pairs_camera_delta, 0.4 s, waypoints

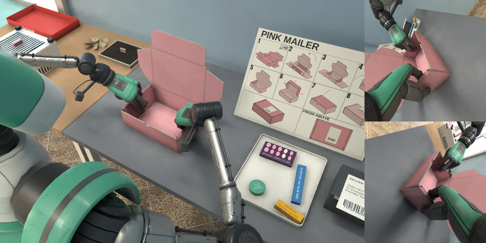R 38 29 1001, 34 40 85, -80 -36 48, 4, tips 14 46 124, 24 65 124, 6 64 123, -10 43 56, -22 42 51. L -164 -60 1098, 26 36 89, -85 -35 39, 16, tips 17 -41 123, 22 -78 129, 5 -67 122, -11 -43 56, -22 -42 51. Base. Camera 783, -5 -69 -72

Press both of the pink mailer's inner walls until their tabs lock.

R: position x=-2 y=+8 z=+7 rotation rx=-0.9 ry=+0.8 rz=+0.4 grip=-4 thumb thumb_x=+5 thumb_y=+26 thumb_z=-13 index index_x=-1 index_y=-6 index_z=-1 middle middle_x=-1 middle_y=-12 middle_z=-5 ring ring_x=+0 ring_y=+0 ring_z=+1 little little_x=+0 little_y=+0 little_z=+0 | L: position x=+0 y=+1 z=+1 rotation rx=-7.4 ry=+7.2 rz=-6.8 grip=-16 thumb thumb_x=+1 thumb_y=-20 thumb_z=-9 index index_x=+0 index_y=-5 index_z=-1 middle middle_x=+0 middle_y=+9 middle_z=-3 ring ring_x=+0 ring_y=+0 ring_z=+0 little little_x=+0 little_y=+0 little_z=+0 | base forward=+0 left=+0 turn_left=+0.0
